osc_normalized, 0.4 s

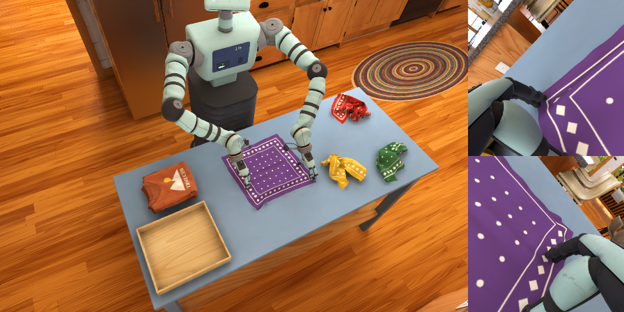R 553 -141 852, 1 0 -100, 100 4 1, 81, tips 13 -7 104, 18 86 105, 3 91 105. L 637 146 851, 1 0 -100, -98 -17 -1, 81, tips 12 10 103, 18 -88 105, 3 -89 105. Base. Camera 1184 -519 2098, -50 26 -82, 42 91 3

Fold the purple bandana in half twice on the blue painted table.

[-0.017, 0.001, -0.006, 0.005, 0.006, -0.009, -1.00, -0.001, -0.020, -0.007, 0.000, 0.013, 0.000, -0.001, -0.004, -0.002, 0.000, 0.000, 0.000, 0.000, 0.000, 0.000, -1.00, 0.000, 0.000, 0.000, 0.000, 0.000, 0.000, 0.000, 0.000, 0.000, 0.000, 0.000, 0.000]
